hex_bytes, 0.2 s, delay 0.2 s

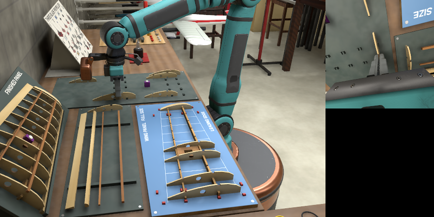R -170 516 1048, 0 100 0, 15 0 -99, 2. Camera 538, 0 49 87, 100 0 0

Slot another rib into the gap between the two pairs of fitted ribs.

7FF801713800800800FEE
